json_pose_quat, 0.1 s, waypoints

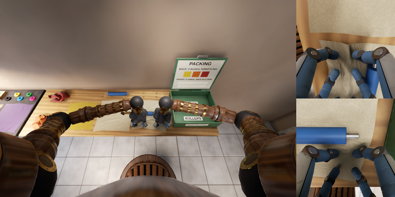R 457 -103 18, 0 0 -100, -71 -70 0, 52, tips 0 -36 179, 35 0 179, 0 35 179, -36 0 179. L 459 67 18, 0 0 -100, 71 70 0, 52, tips 0 36 179, 36 0 179, 0 -36 179, -35 1 179. Base. Head 0 56. Camera 106 0 873, 56 0 -83, 0 -100 0
{"right": {"position": [0.457, -0.103, 0.018], "rotation": [0.001, -0.923, 0.386, 0.001], "gripper": 0.052, "thumb": [0.000, -0.036, 0.179], "index": [0.035, 0.000, 0.179], "middle": [0.000, 0.035, 0.179], "ring": [-0.036, 0.000, 0.179]}, "left": {"position": [0.459, 0.067, 0.018], "rotation": [0.001, -0.385, -0.923, -0.001], "gripper": 0.052, "thumb": [0.000, 0.036, 0.179], "index": [0.036, 0.000, 0.179], "middle": [0.000, -0.036, 0.179], "ring": [-0.035, 0.001, 0.179]}, "base": [0.000, 0.000, 0.000], "head": [-0.001, 0.978]}

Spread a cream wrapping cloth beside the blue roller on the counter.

{"right": {"position": [0.457, -0.103, 0.027], "rotation": [0.000, -0.925, 0.379, 0.000], "gripper": 0.058, "thumb": [0.000, -0.038, 0.180], "index": [0.038, 0.000, 0.180], "middle": [0.001, 0.039, 0.180], "ring": [-0.040, -0.001, 0.180]}, "left": {"position": [0.459, 0.067, 0.027], "rotation": [0.001, -0.388, -0.922, -0.001], "gripper": 0.058, "thumb": [0.000, 0.040, 0.180], "index": [0.039, 0.000, 0.180], "middle": [0.000, -0.038, 0.180], "ring": [-0.040, 0.000, 0.180]}, "head": [0.006, 0.976]}
